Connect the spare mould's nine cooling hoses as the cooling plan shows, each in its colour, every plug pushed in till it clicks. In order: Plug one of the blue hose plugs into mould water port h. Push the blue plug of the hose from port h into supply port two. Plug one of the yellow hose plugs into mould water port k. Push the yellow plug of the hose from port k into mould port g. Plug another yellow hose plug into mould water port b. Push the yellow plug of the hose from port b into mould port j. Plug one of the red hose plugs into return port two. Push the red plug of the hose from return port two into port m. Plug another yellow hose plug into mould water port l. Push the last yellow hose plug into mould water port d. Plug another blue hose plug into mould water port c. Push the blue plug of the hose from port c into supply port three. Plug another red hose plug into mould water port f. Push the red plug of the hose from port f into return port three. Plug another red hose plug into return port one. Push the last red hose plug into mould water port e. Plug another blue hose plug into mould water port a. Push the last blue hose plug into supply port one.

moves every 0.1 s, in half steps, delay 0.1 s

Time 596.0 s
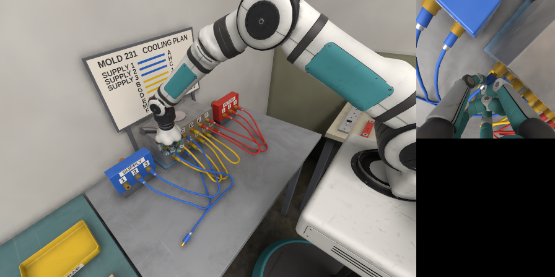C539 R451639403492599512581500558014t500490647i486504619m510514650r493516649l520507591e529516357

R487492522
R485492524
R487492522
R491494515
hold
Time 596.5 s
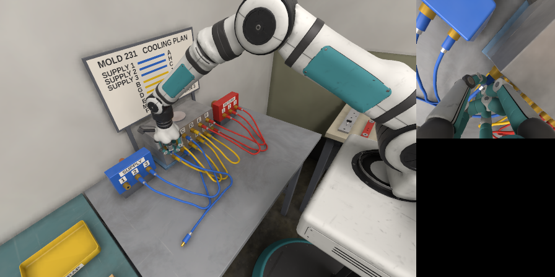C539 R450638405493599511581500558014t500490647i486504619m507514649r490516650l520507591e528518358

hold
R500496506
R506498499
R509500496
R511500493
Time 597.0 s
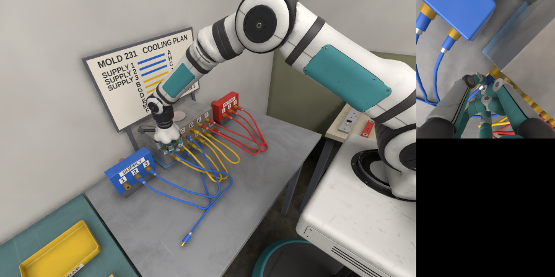C539 R450638405492599511581500558013t500490647i486504619m508514649r491515650l520507591e529517357

hold
hold
Rt500505495m502502501r498502501
Rt500486502m505506500r494505500
Rm505506500r492504500
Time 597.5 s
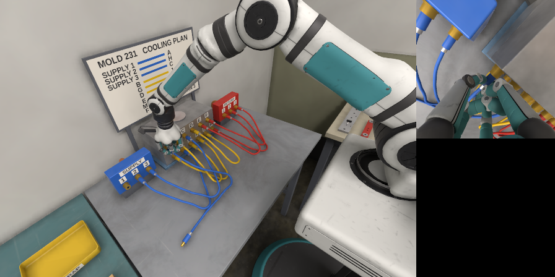C539 R450638404491599512581500558014t500490647i486504619m509514650r493516650l520507591e529516357

Rt500486502m505506500r490503500
Rt500490500m501501498r497500498
Rt500499498m499499498r501499498
Rt500505497m499498498r503499498
hold
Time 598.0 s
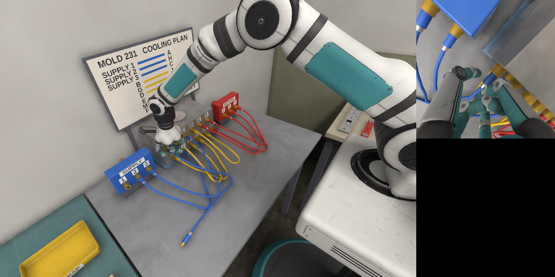C539 R451638404491599512582500558034t500473648i486504619m513519648r485519648l520507591e529516357

Rm500499499
Rt500500501r500500499
hold
Rt500499501
R504494499
R514472488
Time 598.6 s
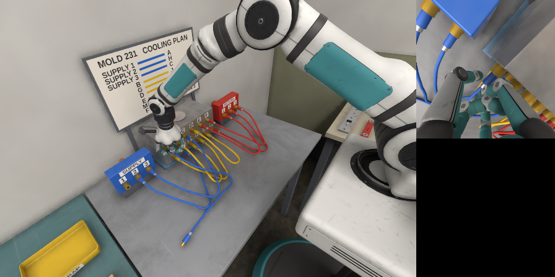C539 R451638404491599512582500558028t500478647i486504619m513518647r487518647l520507591e529516357

R522450472500496500500
R530460437500476500500
R532488404500454500500
R529500392500440500500
R526500397500430498500
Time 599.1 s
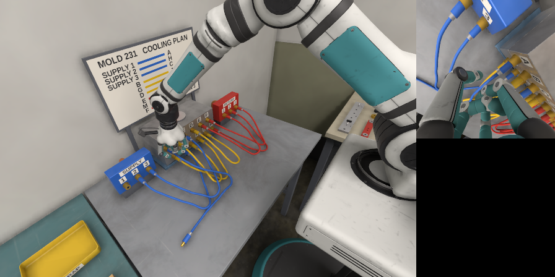C539 R456631394490599511574500568029t500478647i486504619m513518647r487518647l520507591e535505350

R524500405500424498500
R523500410498424499500
R523500412498422499500
R521500412500420500500
R521502410500422500500
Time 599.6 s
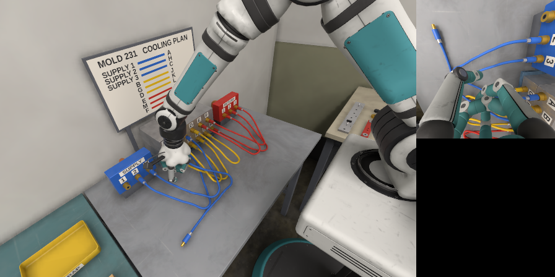C539 R462632364486599501507499600029t500478647i486504619m513518647r487518647l520507591e540497340

R523506410498422499500
R521516410498424499500
R520528413500426500500
R518552423500432500500
R512570441498442500500
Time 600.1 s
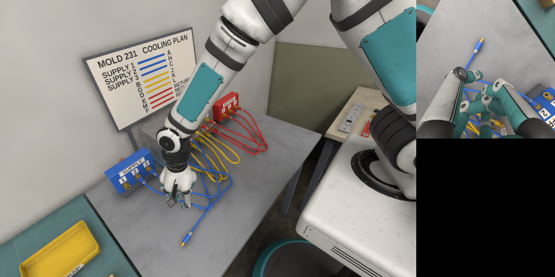C539 R468636339489599492438499579029t500478647i486504619m513518647r487518647l520507591e539496332

R506572466498464500500
R503558487500482500500
R503530497
hold
R502498501
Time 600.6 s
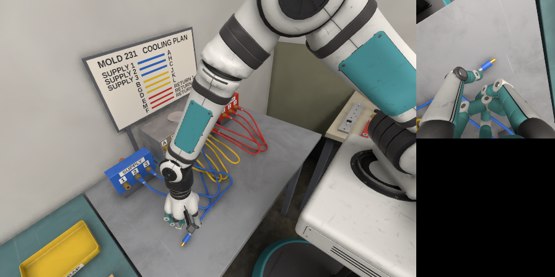C539 R469652330492599489417500556029t500478647i486504619m513518647r487518647l520507591e530505330

hold
R502502500
R505518495
R508536490
R507546488
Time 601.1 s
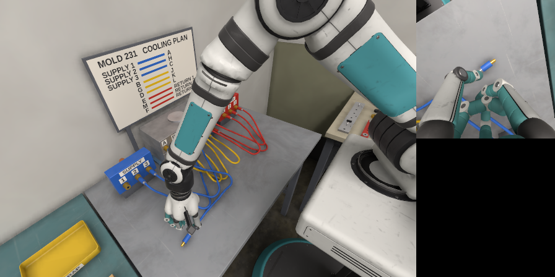C539 R469654330492599489418500557029t500478647i486504619m513518647r487518647l520507591e528506330

R505548488
R504540493
R503528497
R501514498
hold
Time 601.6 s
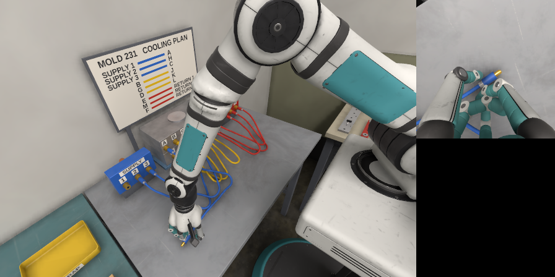C539 R470666327492599489418500557029t500478647i486504619m513518647r487518647l520507591e522513329

hold
Rt500509500m495494500r501499501
Rt500510500r505494500
Rt500512499m495494500
Rt500513498m496494499
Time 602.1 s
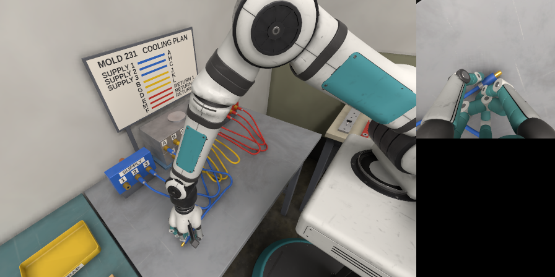C539 R470666327492599489418499557023t500482647i486504619m511516647r488517646l520507591e522514329

Rt500514496m496492499r502497500
Rt500514493m496490497r502496499
Rt500511493m496486495r503495499
Rt500501498
Rt500495500m496486494
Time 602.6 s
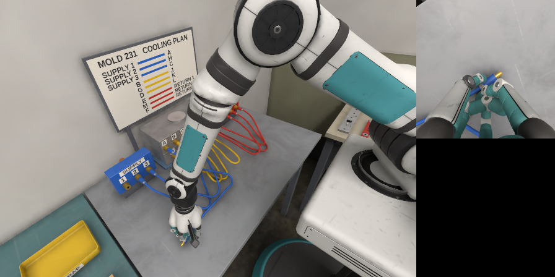C539 R470666327492599489418500557015t500489648i486504619m509516650r491514648l520507591e522514329

Rt500491501
Rt500491501
Rt500509495
Rt500521489m497498498r502497500
Rt500525487m489489492r509487491
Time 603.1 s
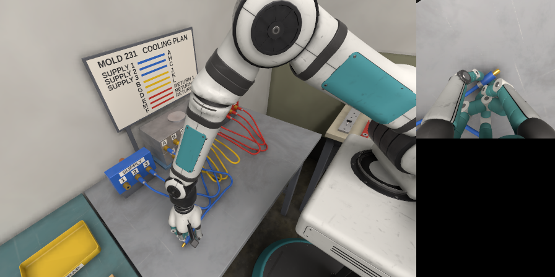C539 R469666327492599489418500557014t500481648i486504619m509509648r493511647l520507591e522514329

Rt500525486m489487491
Rm489484490
hold
Rm490484490
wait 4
R502492501
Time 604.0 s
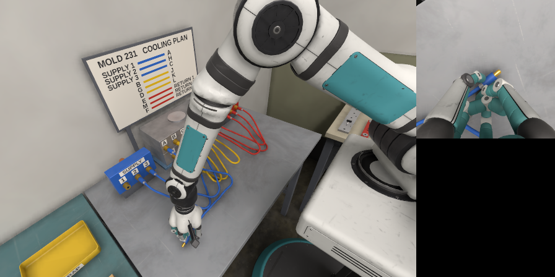C539 R470666327492599489418500557012t500486648i486504619m509512649r494512647l520507591e522514329

R501478506
R495460512
R486450518500506500500
R469454524500524500500
R456464530500542500500
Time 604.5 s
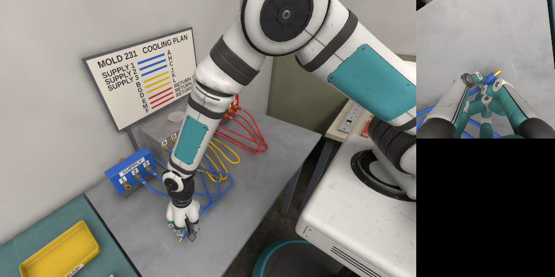C539 R468659329492599489419500558013t500487648i486504619m509513650r494513648l520507591e525509330

R453472528500552500500
R459478525500554500500
R463480524502554500500
R465482523502556500500
R466482521500556500500
